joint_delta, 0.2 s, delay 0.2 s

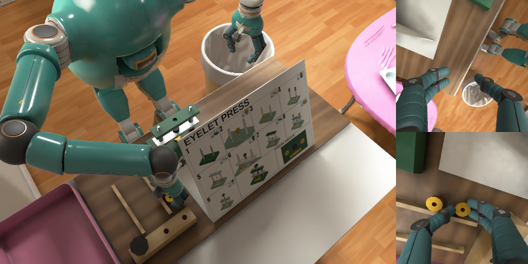R joints 121 63 -94 95 100 -75 36, 553 -172 31, 0 0 -100, 93 36 0, 21, tips 0 -20 146, 12 17 147, -12 19 147. L joints 142 92 -84 129 -60 94 -90, 374 232 214, 0 0 -100, -93 -37 0, 46, tips 0 32 145, 12 -31 146, -12 -31 146. Torso joints 344. Base. Camera 834 -287 900, -40 31 -86, 60 80 1

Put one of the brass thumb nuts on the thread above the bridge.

R510507508506508486497485t500510497i500494497m500492498 L500500500500500500500501t500499500i500500500m500500500
